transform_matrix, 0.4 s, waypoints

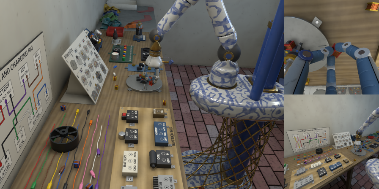R 428 -50 95, -1 -1 -100, 60 80 -1, 9, tips 0 -5 145, 15 8 147, -15 7 147. Base. Camera 533 1188 743, -4 -86 -52, -100 1 5
matrix: -0.797 0.604 -0.005 0.428 0.604 0.797 -0.005 -0.050 0.001 -0.008 -1.000 0.095; gripper: 0.009; thumb: 0.000 -0.005 0.145; index: 0.015 0.008 0.147; middle: -0.015 0.007 0.147
base: 0.000 0.000 0.000

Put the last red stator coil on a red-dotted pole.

matrix: -0.038 0.999 -0.005 0.451 0.999 0.038 -0.011 -0.064 -0.011 -0.006 -1.000 0.097; gripper: 0.000; thumb: 0.000 -0.004 0.144; index: 0.003 0.006 0.143; middle: -0.002 0.005 0.142
